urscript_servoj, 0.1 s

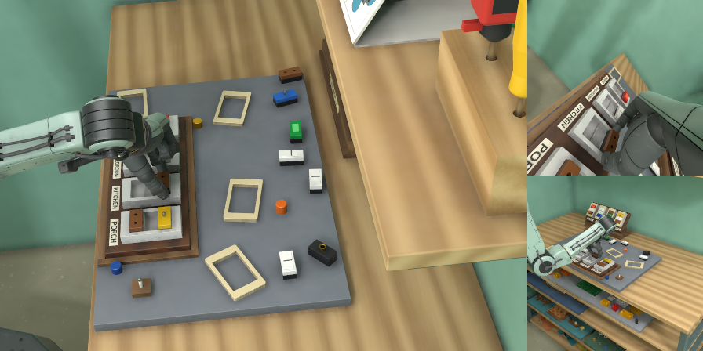R joints 26 7 105 42 -104 -97, 525 -67 73, 28 -4 -96, 18 98 1, 22, tips 20 27 148, 20 85 150, 8 53 76, -14 51 68. Torso joints 687. Camera 460 -1171 1071, 16 72 -68, 96 -26 -5
servoj([0.4480, 0.1271, 1.8345, 0.7257, -1.8102, -1.6987])
rq_move(205)
set_thumb([0.020, 0.027, 0.148])
set_index([0.020, 0.085, 0.150])
set_middle([0.008, 0.053, 0.076])
set_ring([-0.014, 0.051, 0.068])
set_torso([0.687])

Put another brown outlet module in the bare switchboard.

servoj([0.4483, 0.1269, 1.8355, 0.7258, -1.8108, -1.6985])
rq_move(239)
set_thumb([0.020, 0.033, 0.147])
set_index([0.020, 0.079, 0.149])
set_ring([-0.013, 0.050, 0.068])
